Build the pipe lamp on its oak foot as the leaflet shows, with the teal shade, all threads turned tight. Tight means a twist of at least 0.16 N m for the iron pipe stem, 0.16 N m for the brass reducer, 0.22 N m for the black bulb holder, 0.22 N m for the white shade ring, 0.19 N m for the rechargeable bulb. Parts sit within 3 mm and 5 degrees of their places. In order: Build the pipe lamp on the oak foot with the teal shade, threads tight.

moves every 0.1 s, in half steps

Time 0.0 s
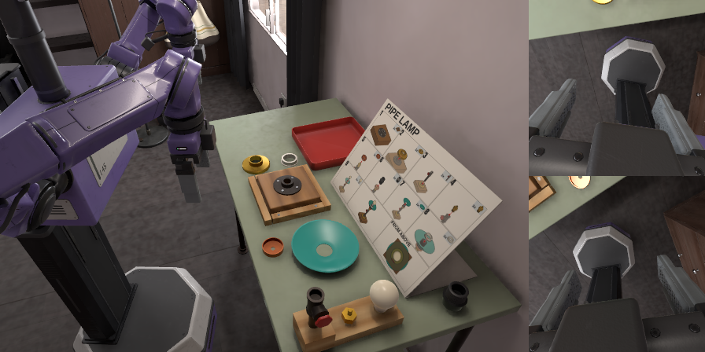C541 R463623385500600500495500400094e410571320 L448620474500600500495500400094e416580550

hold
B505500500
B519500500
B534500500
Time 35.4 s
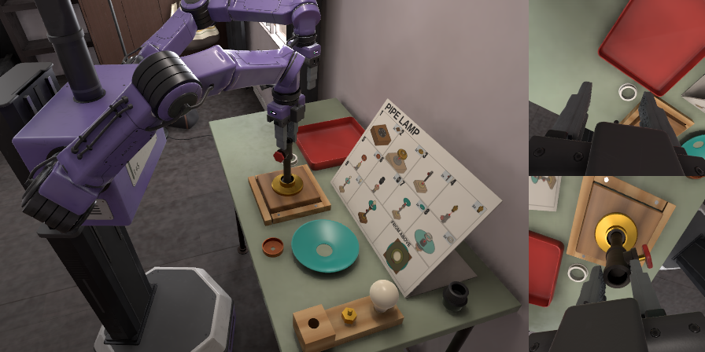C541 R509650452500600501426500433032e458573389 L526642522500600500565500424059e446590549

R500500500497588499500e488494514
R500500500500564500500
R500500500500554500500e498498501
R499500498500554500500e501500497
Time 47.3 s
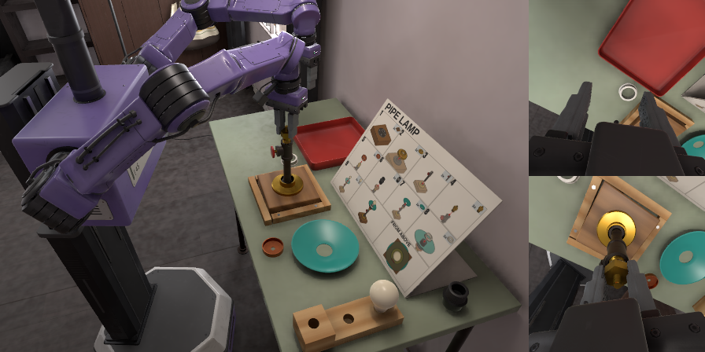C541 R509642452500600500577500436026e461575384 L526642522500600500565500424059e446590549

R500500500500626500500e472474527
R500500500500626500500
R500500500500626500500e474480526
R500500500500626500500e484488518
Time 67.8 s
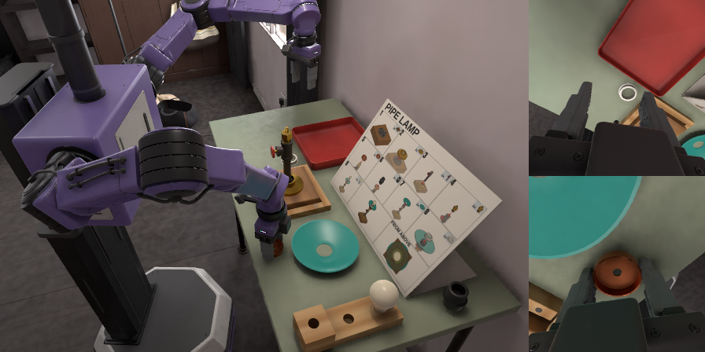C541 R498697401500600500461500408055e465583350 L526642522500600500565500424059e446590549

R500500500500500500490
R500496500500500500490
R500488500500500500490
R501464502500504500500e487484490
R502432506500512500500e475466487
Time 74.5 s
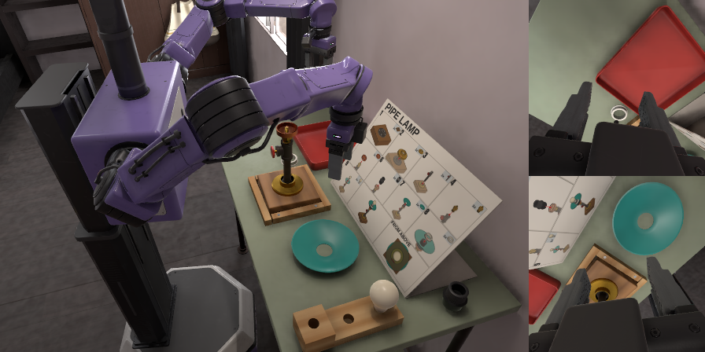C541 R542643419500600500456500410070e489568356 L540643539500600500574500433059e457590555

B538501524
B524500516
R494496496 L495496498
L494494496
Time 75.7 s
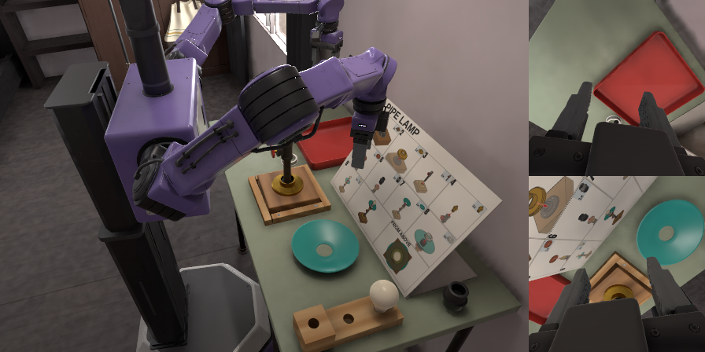C541 R553643424501600500463500407070e504568359 L545642546500600500577500436059e462590558

R509514415499450494500e490522417
R515518393499436492500e488538396
R524524379500426489500e484554387
R533526379500424489500e478564392
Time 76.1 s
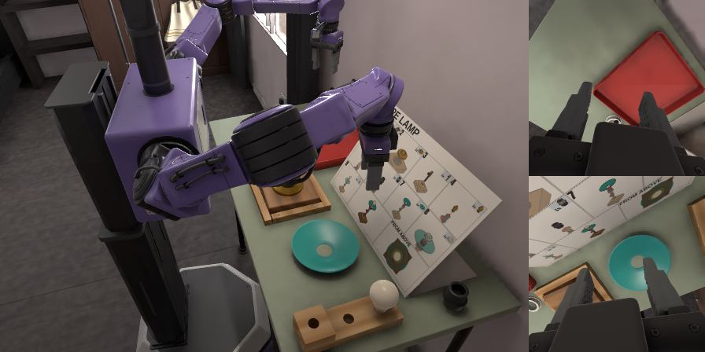C541 R556646406506600501502501400062e501574341 L546642546500600500577500436059e463590558

R543528382501424491500e478572403
R550530387501424491500e477574416
R558534392502424490500e482574432
R566536395504422489500
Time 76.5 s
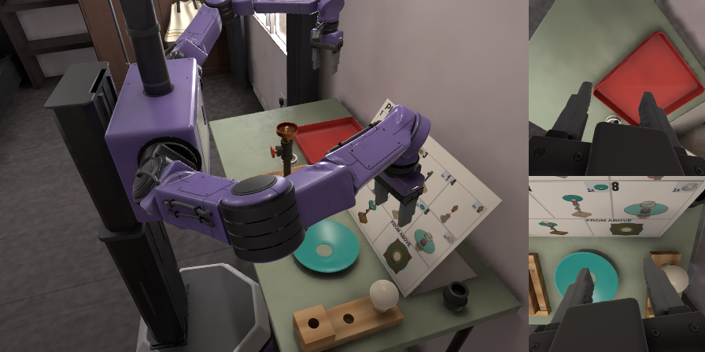C541 R565652384511599507551501414062e497588324 L546642546500600500577500436059e462590558

R573538401505422491500
R579542410508424492500
R585546420508424494500
R588550427508424494500
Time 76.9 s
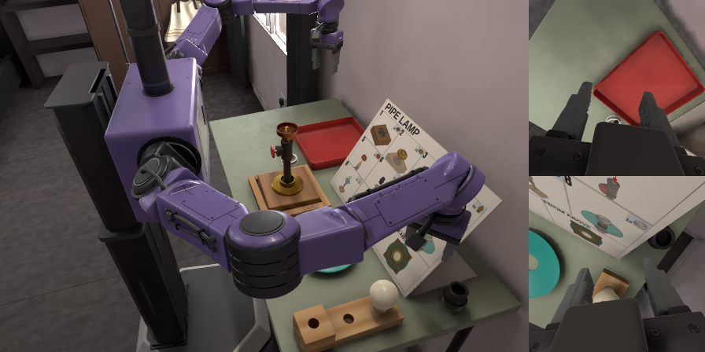C541 R579659366509598517587501450062e499599321 L546642546500600500577500436059e462590558

R590558440508424494500
R584564453511426495500
R563564475509438496500
R541558493507454497500
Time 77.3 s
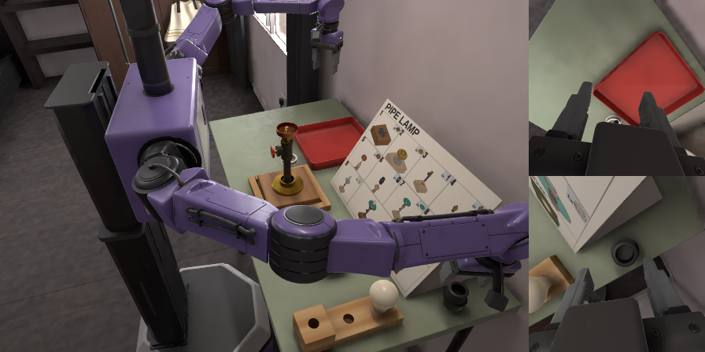C541 R595671356500596527600501496062e512608334 L546642546500600500577500436059e462590558

R519536503503476497500
hold
R502502504
hold
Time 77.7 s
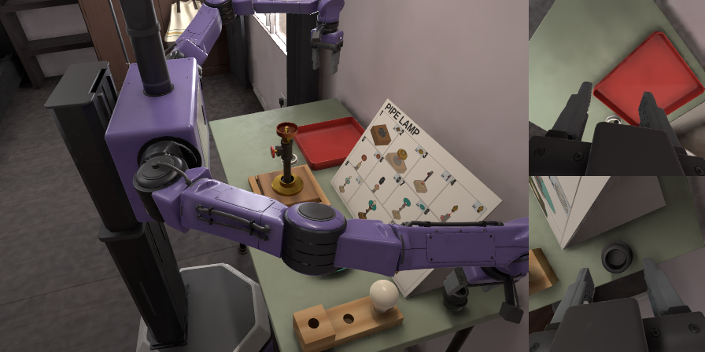C541 R597676356498596528600500507062e515612338 L546642546500600500577500436059e463590558

hold
hold
hold
R501498502
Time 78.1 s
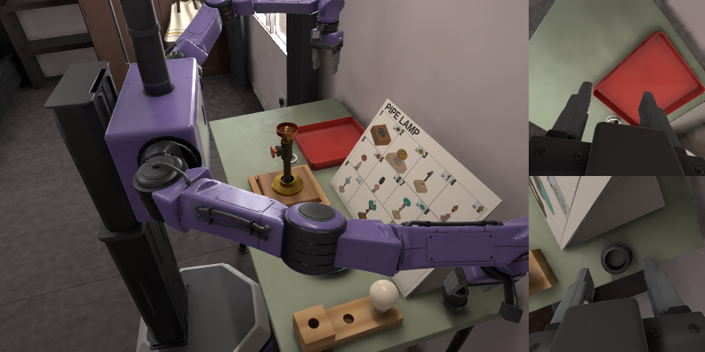C541 R597676356498596528600500506062e515612338 L546642546500600500577500436059e463590558

hold
hold
hold
R498520505
R496540511e502520499
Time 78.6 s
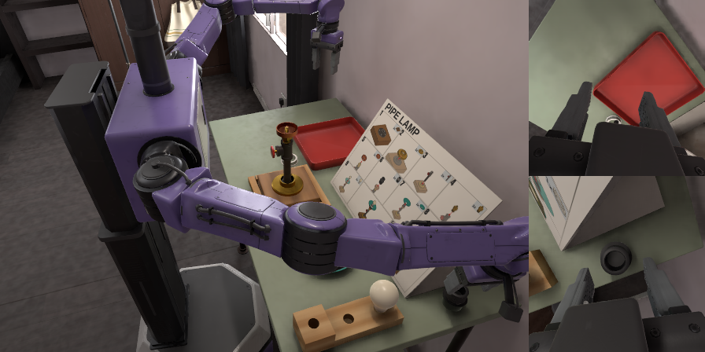C541 R597677357498596528600500506062e515612339 L546642546500600500577500436059e463590558

R495552513e502528499
R498548512
R499528509
R500510504
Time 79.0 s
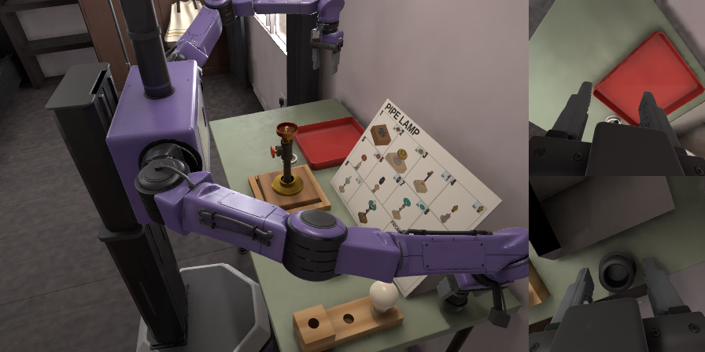C541 R597685359498596528600500507062e515617339 L546642546500600500577500436059e462591558

hold
R499500498
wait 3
R499500498
hold
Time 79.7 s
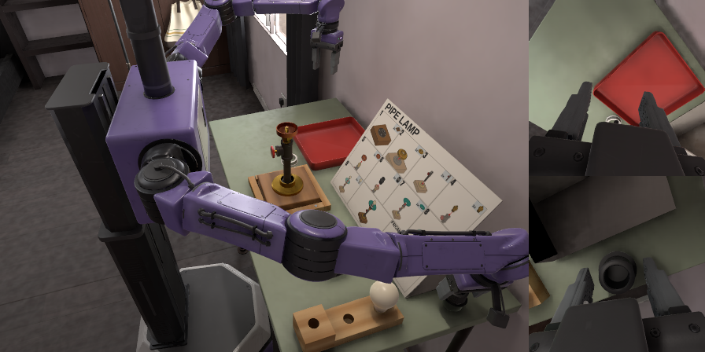C541 R597686359498596528600500506062e515617339 L546642546500600500577500436059e463591558

hold
hold
R500500500500498500460
R500500500500498500460
R500500500500500500460
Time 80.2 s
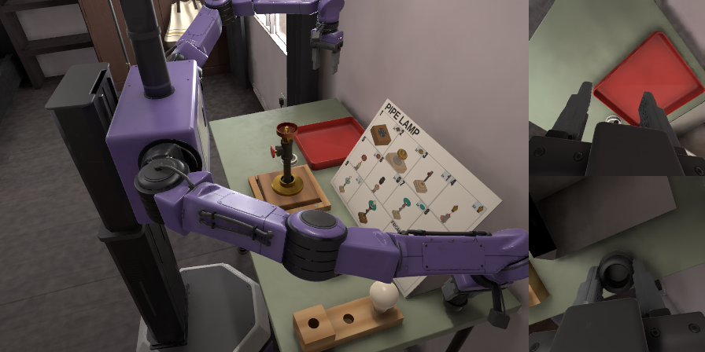C541 R597686359498596528600500507038e515617339 L546642546500600500577500436059e463591558

R500500500500500500490
R500496500500500500490
R500488500500500500490
R496462500500494500500
R489428500500484500500
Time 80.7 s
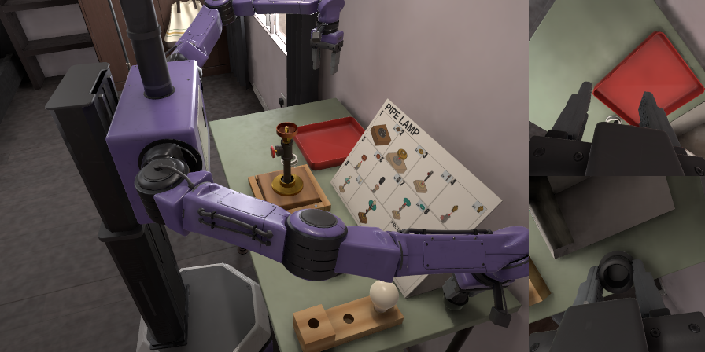C541 R596683359498596528600500508038e515616339 L546642546500600500577500436059e463591558

R474398500500464500500
R454380500500440500500
R434376502501422502500
R415382506499410503500e471456469
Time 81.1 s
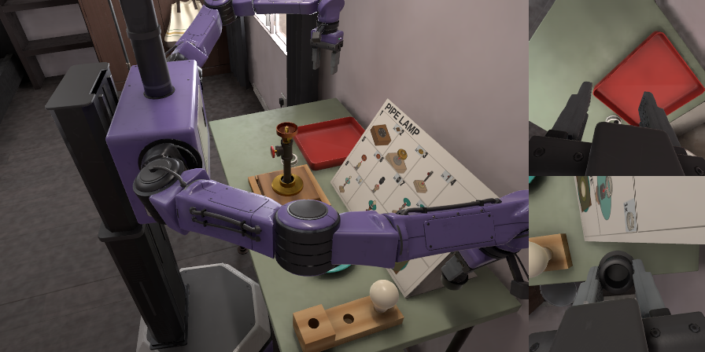C541 R589662359490596525591499541038e511606334 L546642546500600500577500436059e463591558

R402392510499406503500e464462461
R393400513499404503500e458466459
R387410520501404502500
R382418529502404504500
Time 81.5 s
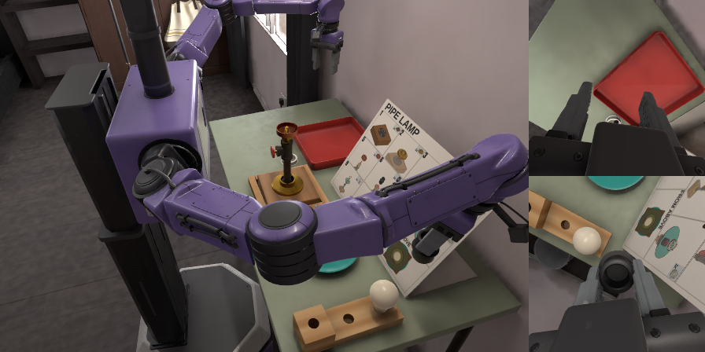C541 R569643362478596514550500586038e503599326 L546642546500600500577500436059e463590558

R382428540500404504500
R383434548499404503500
R386442560499404503500
R390448569499406503500e479452507
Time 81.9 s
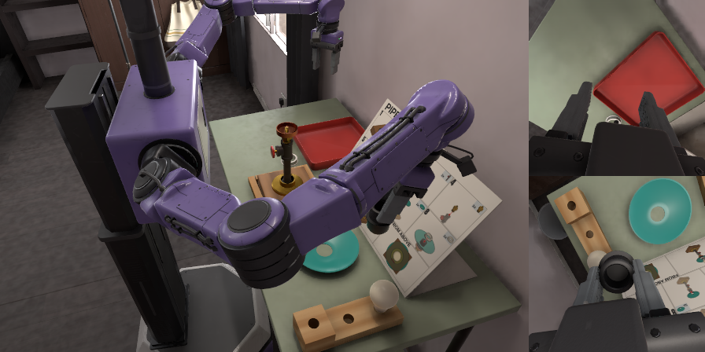C541 R547630371474597497490500599038e496593322 L546642546500600500577500436059e463590558

R395454580500406504500e487444521
R402460590499406503500
R410466600499404503500
R420472608501404502500e525456559
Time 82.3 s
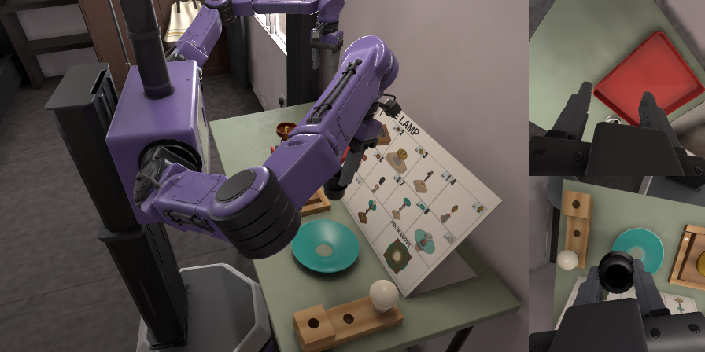C541 R529622387480596481433501574038e496584327 L546642546500600500577500436059e463591558

R430476617502406504500e534458575
R441482626501406502500
R452486632501406502500
R461490637501406502500
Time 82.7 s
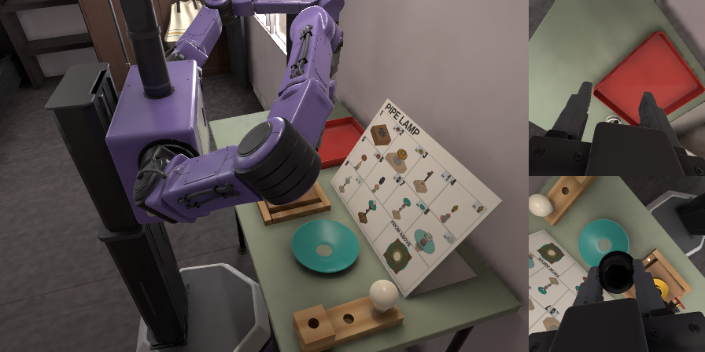C541 R517618410495596472402501521038e504577344 L546642546500600500577500436059e463591558

R470494639501408502500e544496623
R479500639503410501500e539508627
R485502628503422501500e533520618
R491504606503444501500
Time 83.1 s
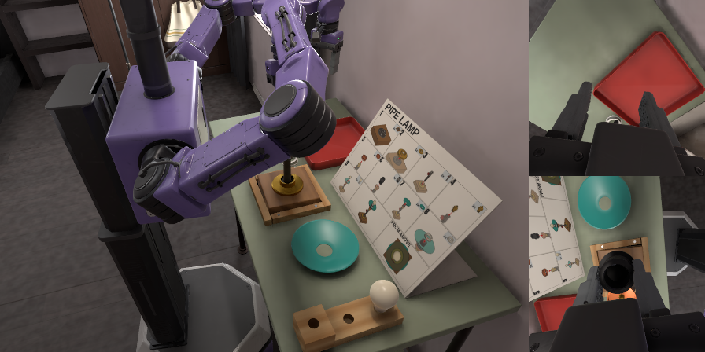C541 R513617436510596473406500465038e511577368 L546642546500600500577500436059e463591558

R496506571503466501500
R498504536
hold
hold
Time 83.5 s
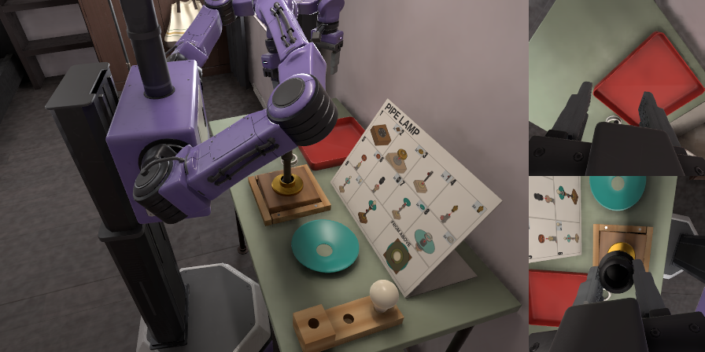C541 R512618445513596476413500451038e513579376 L546642546500600500577500436059e463591558

hold
R491506519
R483514536
R482524538
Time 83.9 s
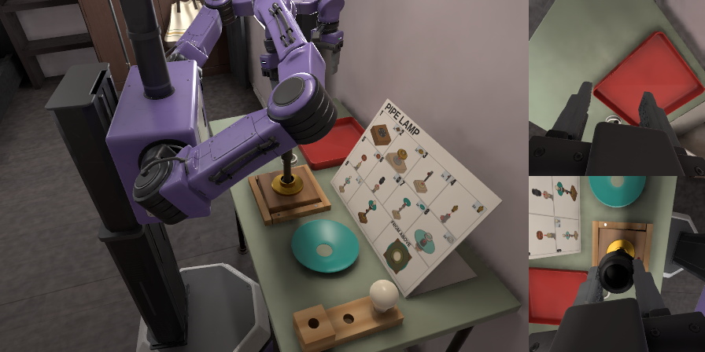C541 R511619448513596476413500451038e513580379 L546642545500600500577500436059e463591558

R486532528
R492532512
R496526502
R499522498
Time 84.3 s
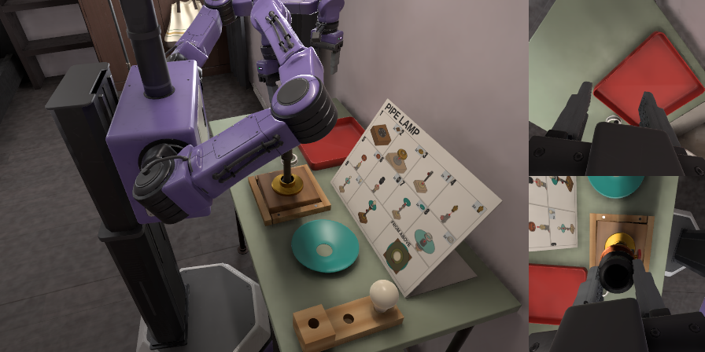C541 R509625452513596476413500451038e515583383 L546642546500600500577500436059e463591558

R500520500
hold
R498506501500500500500
hold
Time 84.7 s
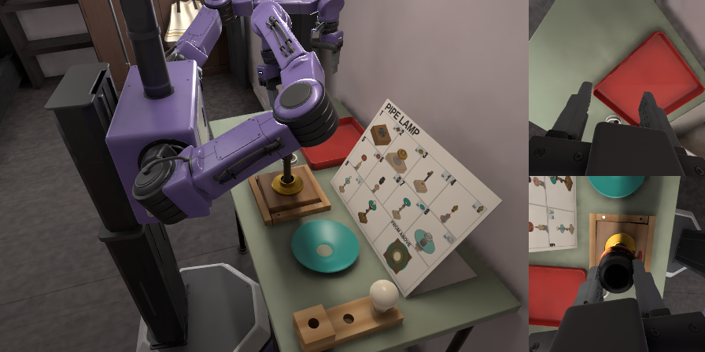C541 R509627452514596476413500451038e515585383 L546642545500600500577500436059e463591558

hold
R498506501500548500500
R497506499500596500500e479464502
R497506499500626500500
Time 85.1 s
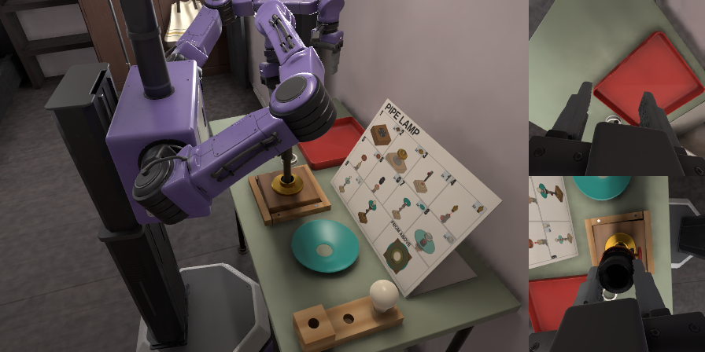C541 R509627452506596473403500477038e513581383 L546642546500600500577500436059e463591558

R497506499500630500500
R497506499500630500500
R497506499500630500500e481468476
R498504501500632500500
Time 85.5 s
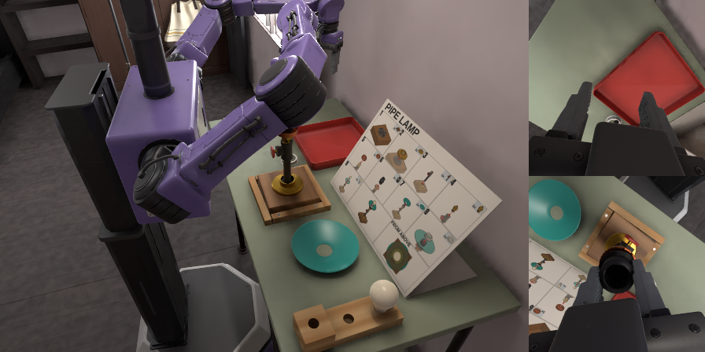C541 R509627452484596478419500559038e508573380 L546642546500600500577500436059e463591558

R498504501498632501500
R498504501498632501500e476470454
R498504501498630501500
R498504501498630501500
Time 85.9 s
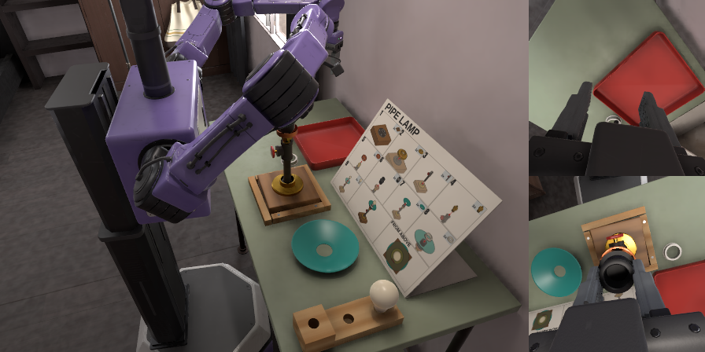C541 R509627452473596498492500600038e504567372 L546642546500600500577500436059e463591558

R498504501498632501500
R498504501498632501500
R498504501498632501500
R498504501498630501500e418450481
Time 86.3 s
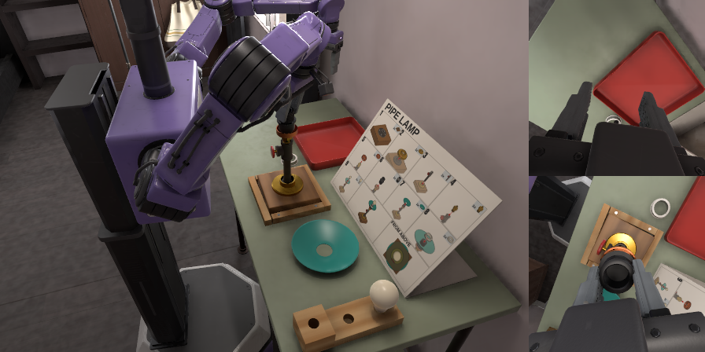C541 R509627452481596520571500570038e492558364 L546642545500600500577500436059e463591558

R500504500498630501500e433464481
R500504500498632501500e457480481
R500504500499632503500e470488487
R500504500499630503500e475488502
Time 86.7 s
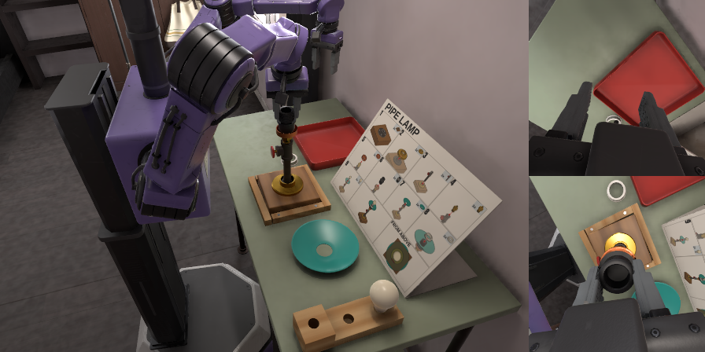C541 R509627452503596528600500491038e482553360 L545642546500600500577500436059e463591558

R500504500499630503500e479486518
R497504499499630503500e487488530
R497504499501632502500e494490542
R499504498501632502500e504496550
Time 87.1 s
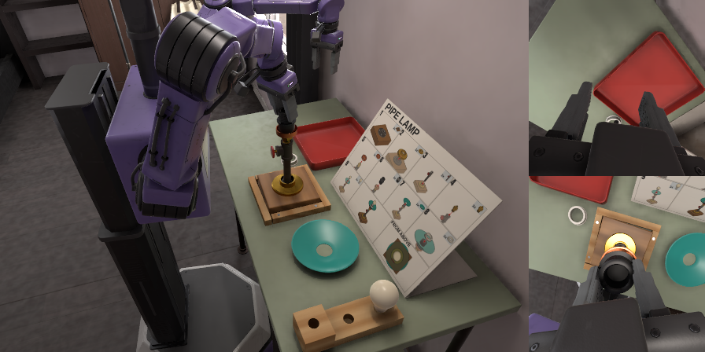C541 R509627452523596516559500419038e478550365 L546642546500600500577500436059e463591558

R499504498501632502500e516502556
R497504499501630502500e527510558
R497504499501630502500e528514560
R497504499501630502500e501504567
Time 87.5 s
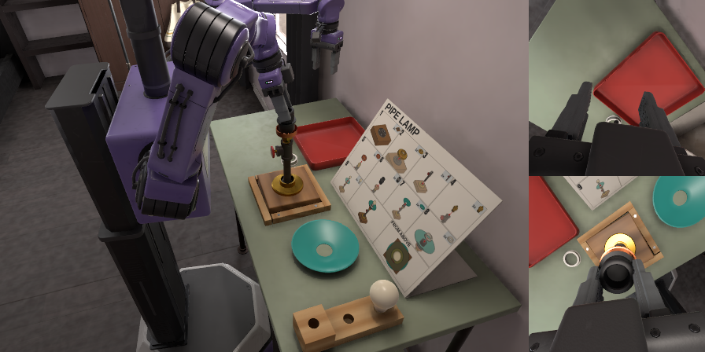C541 R509627452527596493476500403038e481551376 L546642546500600500577500436059e462591558

R497504499500632500500e468494577
R497504499500632500500
R497502499499624498500e454498570
R498502501499582498500
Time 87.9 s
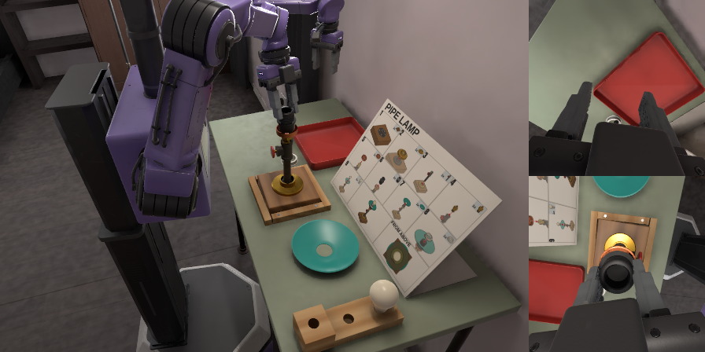C541 R509627452512596475411500454038e474550390 L546642546500600500577500436059e463591558

R498502501500538500500
hold
hold
hold
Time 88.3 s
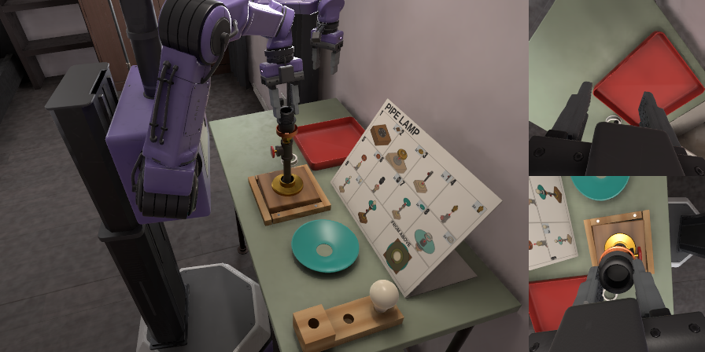C541 R509627452508596474405500469038e473551392 L546642546500600500577500436059e463591558

R498502501502494499515
R500504500503484501500
R501504502509452505500
R502504504517418510500e552506430
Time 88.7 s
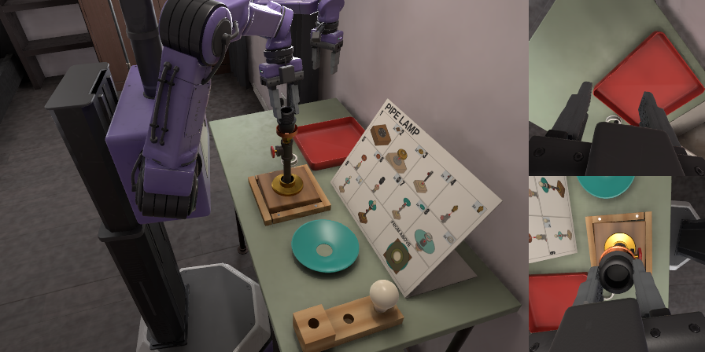C541 R509627452511597476410500457038e474550390 L545642546500600500577500436059e463591558

R502506504521392519500
R503504501519380524500e597538406
R499500498516376526500
R497500497511376526500e595562442
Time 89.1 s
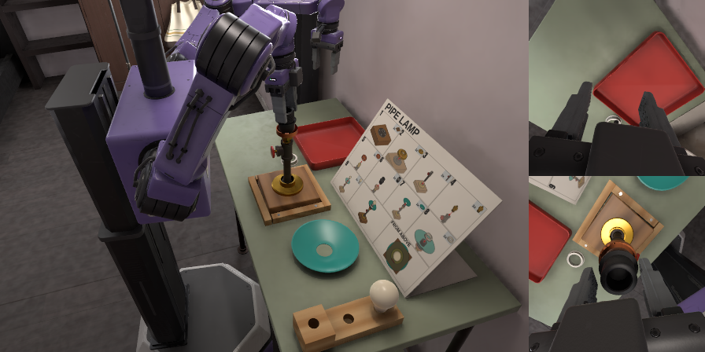C541 R509628452507600496465499406053e490556373 L546642546500600500577500436059e462591558

R497500499503378518500
R500500500499378509500e566560482
R500500500499376503500
R498500501500376500500e552558495
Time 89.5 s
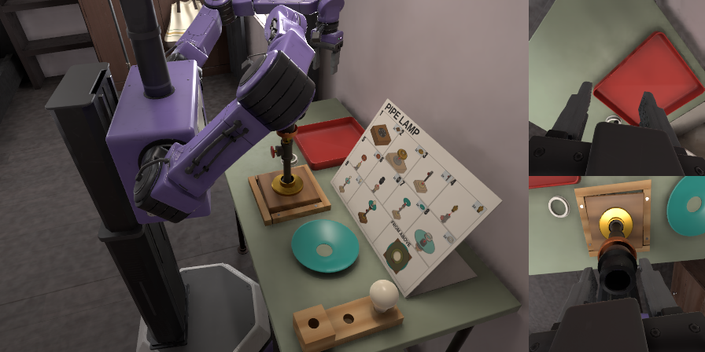C541 R509628452500600500545500411053e504568368 L546642546500600500577500436059e462591558

R500500500500376500500
R499502498500378500500e545560503
R500502500500378500500
R500502500500376500500e538562508
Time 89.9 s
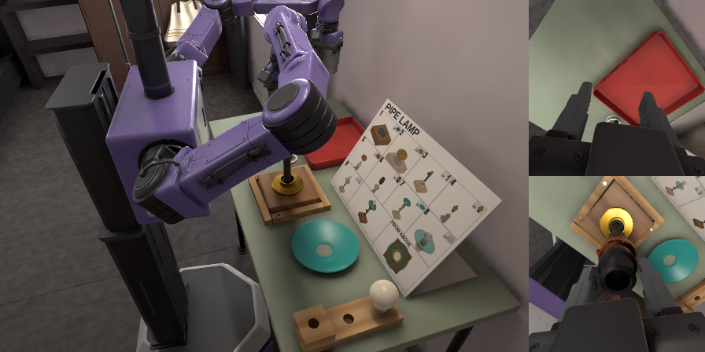C541 R509628452500600500596500472053e512579368 L546642546500600500577500436059e462591558

R500500500500376500500
R498500501500376500500e532562514
R498500501500378500500
R500502500500378500500e526564519
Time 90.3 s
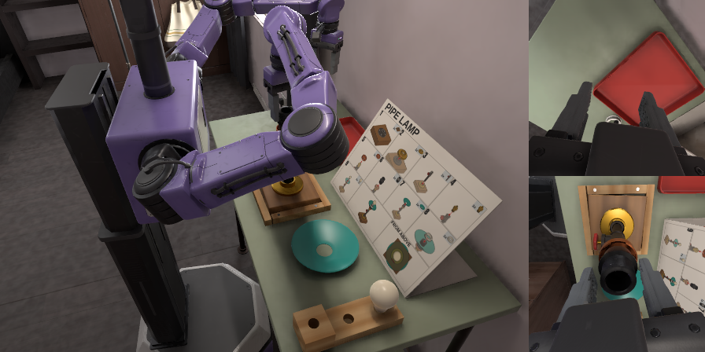C541 R509628452500600500585500552053e519590370 L546642546500600500577500436059e463591558

R500502500500376500500
R500502500500376500500e519564524
R499500498500376500500
R500500500499378498500e507526510
